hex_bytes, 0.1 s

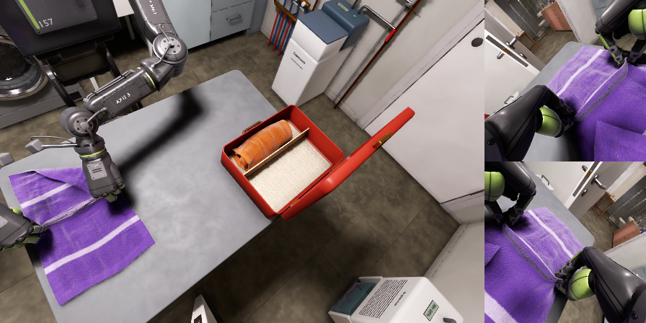R -414 698 114, 1 100 1, 79 -1 -62, 0, tips 19 34 124, 27 49 125, 7 46 124, -10 43 56, -22 42 51. L -270 698 223, 0 100 -1, -39 0 92, 0, tips 16 -37 124, 24 -49 125, 4 -48 124, -10 -42 56, -22 -41 51. Base. Camera 737, 15 88 45, 99 -16 0

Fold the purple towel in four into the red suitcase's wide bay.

80C8097C97EC801800FFF8008008008008008008008008008008008008008008007EB8077C88117F87FFFFF800800800800800800800800800800800800800800800800800800
